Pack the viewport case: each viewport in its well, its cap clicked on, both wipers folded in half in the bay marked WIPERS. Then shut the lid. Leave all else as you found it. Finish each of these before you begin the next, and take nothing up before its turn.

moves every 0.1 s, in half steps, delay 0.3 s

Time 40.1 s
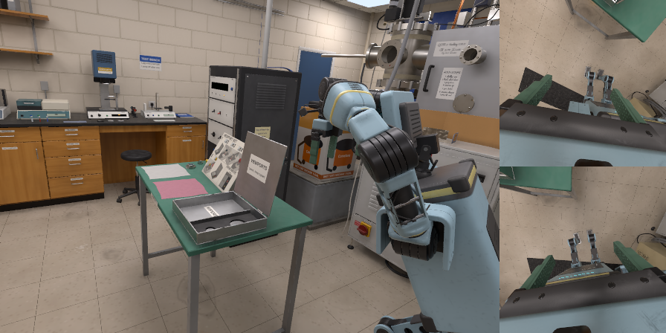C517 R621563533500600500566500575110e677540576 L562556470500600499565501576110e576532400

hold
R500494500e485510505 L500494500
R502480499e472512510 L502480499e499484498
R502464499501500502500e482488504 L502462499501500502500e499470498
R501452497e498462494 L501450497e502460499
R501444497e502452489 L503446497e505454502
R502452499e503454490 L502452499e506456500
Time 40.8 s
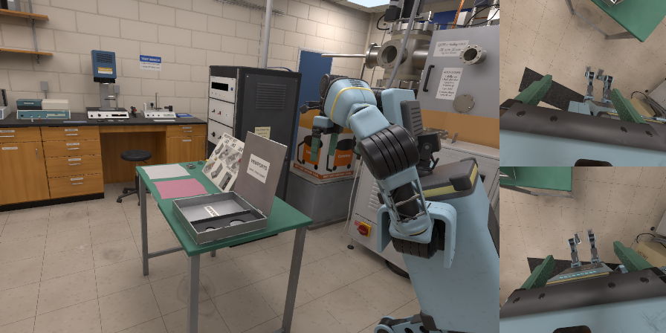C517 R621558533500600500566500575110e673540577 L562551470499600500565501576110e576528400

R499462503e504460494 L498462501e504458501
R497470503e504466499 L497470503e501462497
R497484503499500498500e503474501 L497486503499500498500e497470497
R496500501 L497500503
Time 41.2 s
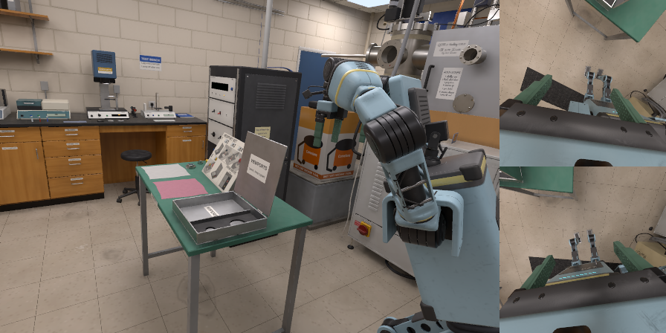C517 R621547533499600501566500575110e674530575 L563540470499600500565501576110e577518401

R498504501
hold
R502496499
hold
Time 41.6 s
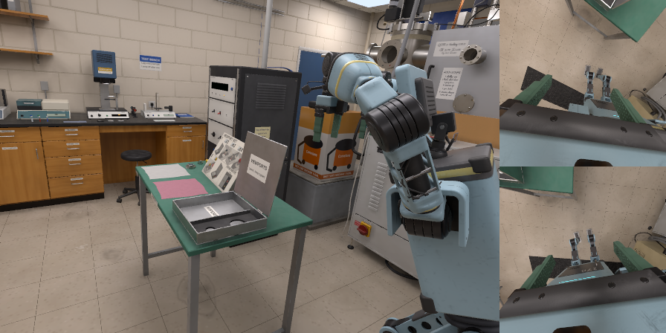C517 R621546533501600500566500575110e674528576 L562539471500600499565501576110e576514401

R501502510500504500460
R505510528500510500460
R509520550500518500460 L500500500
R513526568500524500464e550506529
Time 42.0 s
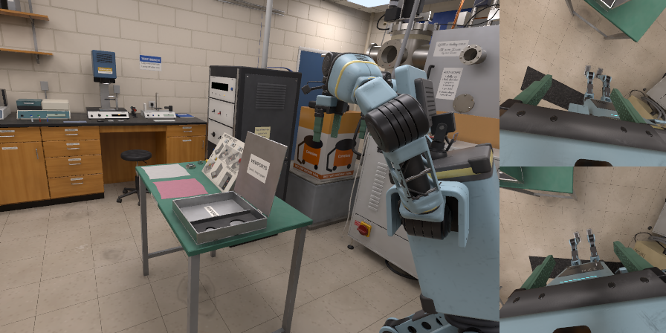C517 R621546534500600500567500575106e675528576 L562539470500600500565501576110e576514401

R515528580500528500500e559506530
R517526585500532500500e554518532
R514524588500532500500e543526532
R511518592500532500500e539524527
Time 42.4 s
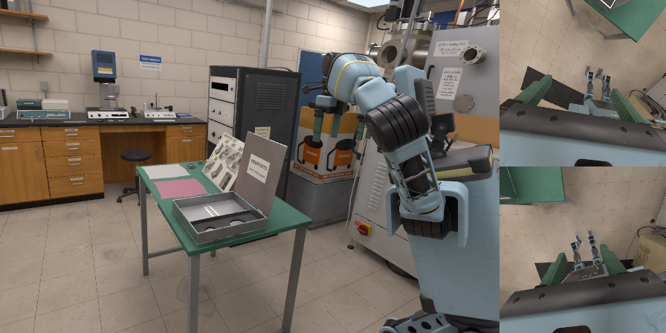C517 R623551548500600500578500562056e684530583 L562539470500600500565501576110e576514400

R510512590500530500500e533520520
R509508586500530500500e524516515
R506502578501526502500
R505500562501520502500
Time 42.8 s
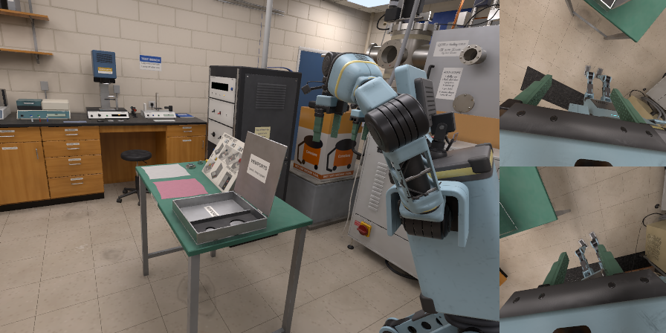C517 R626556568500600499591500542056e692535589 L562539470500600499565501576110e576514400

R503502539502514499500
hold
R501498502
hold
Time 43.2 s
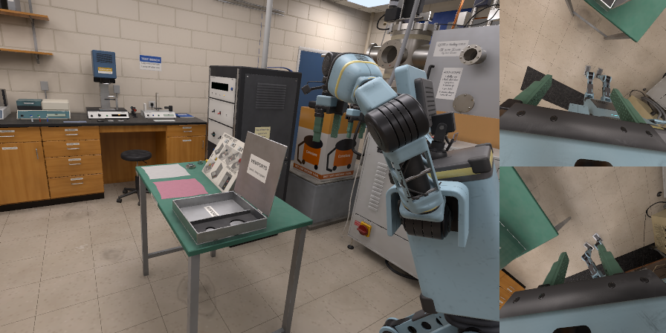C517 R627556582500600500597500526056e695538590 L562539470500600500565501576110e576514400

hold
hold
L496500495500498500500
L489500487501494502500
L484502478501490504500
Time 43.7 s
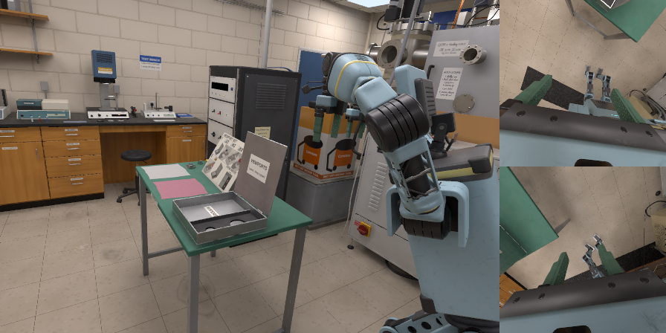C517 R627556582500600500597500526056e695538590 L562539470500600499565501576110e576514400

L478502467501486504500e505506473
L473504459503482503500e510508467
L468508452503478503500e508512461
L464510445503474503500e506518456
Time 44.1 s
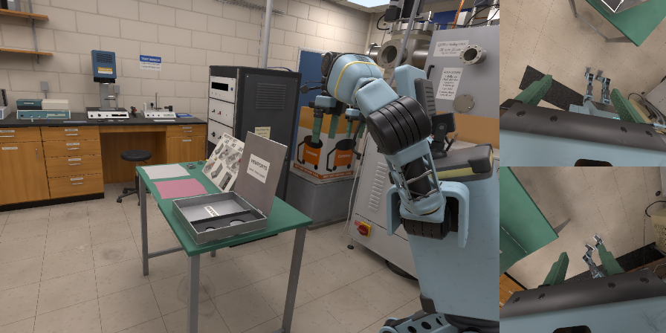C517 R627556582500600500597500526056e695538590 L559539466498600500560501580110e577516396

L461514435503472503500e508522451
L461520429503470503500e509528446
R500500500 L459526425503468503500e507534442
L460534423504468501500e506540443
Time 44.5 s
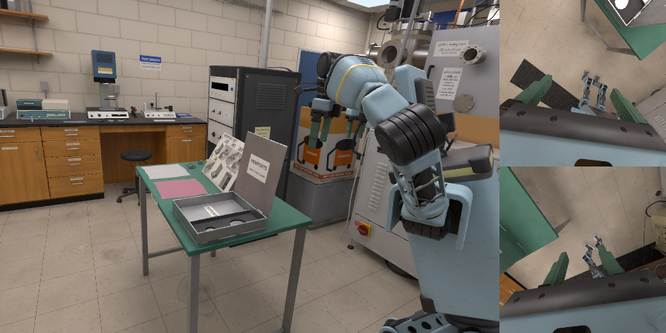C517 R627556582500600500597500526056e695538590 L551541453495600502543500590110e579520386

L463544424504468499500e504548444
L466552427504470499500e502554446
L468560431503470497500e499560449
L470568438504472494500e495566455
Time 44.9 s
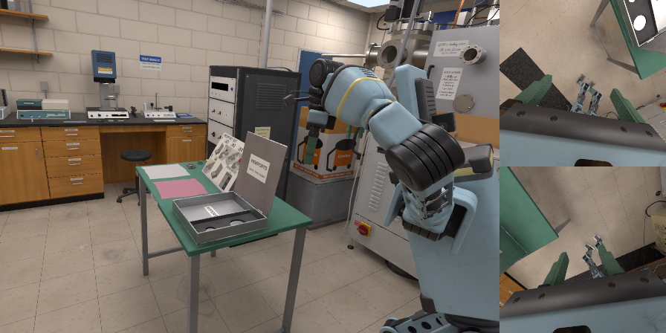C517 R627556582500600500597500526056e695538590 L542548436494600505519497598110e580529373

L474576450504474492500e493570460
L479582463502478493500e488570470
L481584477502480493500
L485586493502484493500
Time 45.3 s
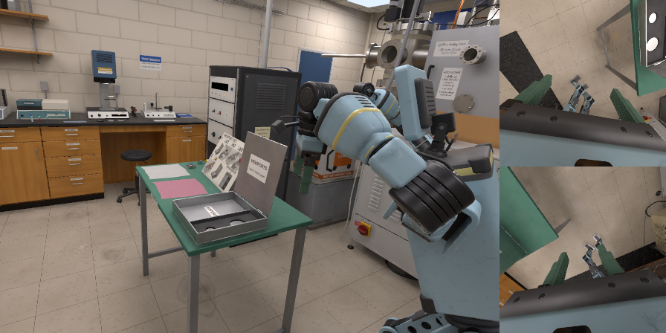C517 R627556582500600500597500526056e695538590 L535563422496600507497493600110e579544363

L487586506499488492500e475572494
L492580520500492494500e470570504
L497576533499496496500e467564514
L500570542497498497500e463560521
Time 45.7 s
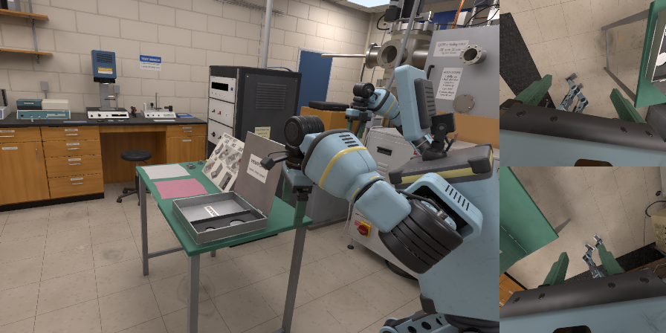C517 R627556582500600500597500526056e695538590 L532583419501600509484492598110e574560360

L501562551497502499500e461552528
L503554556496504501500e461550535
Re500500500 L506544559495504504500e463540538
L508538561496506506500e465530540
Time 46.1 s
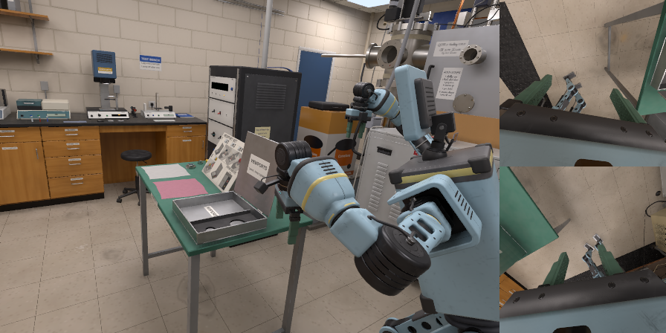C517 R627556582500600500597500526056e695538590 L531598428504600507482493598110e566574364

L510530564496508508500e465522544
L510524560496508508500e468516543
L510518554497508510500e473510539
L511514549497508510500e476506536
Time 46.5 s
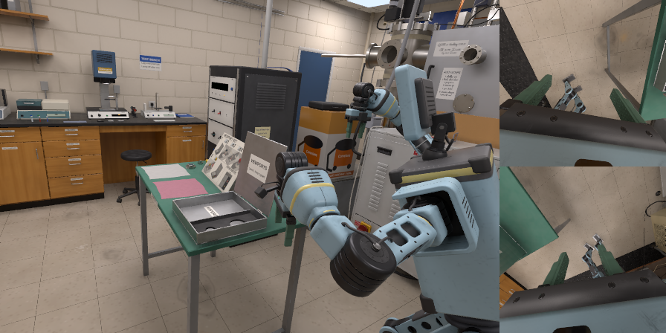C517 R627556582500600500597500526056e695537590 L532607441500600504486496599110e558581373

L511508543497506510500e478502535
L509506537497506510500e481502532
L509504531498506507500e486498526
L507502525498504507500e489494518
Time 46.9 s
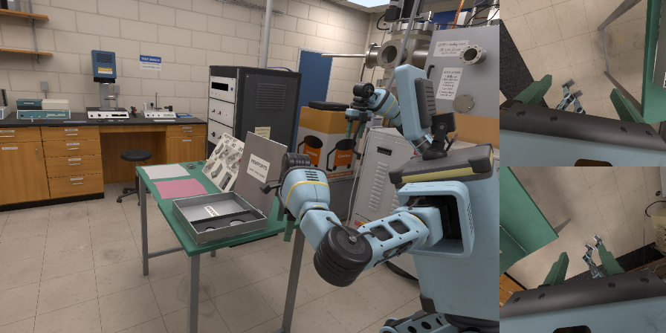C517 R627556582500600500597500526056e695538590 L534611452493600501492499600110e553582382

L504502518498504505500
L502502512499502504500
L502502506
L503500501500500500500
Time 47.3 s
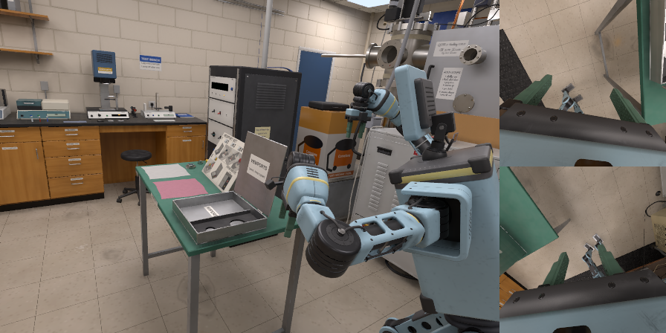C517 R627556582500600500597500526056e695538590 L536611458488599499496500600110e550582387

hold
hold
L501502478500498500460
L503506454500498500460
L508508432500496500464
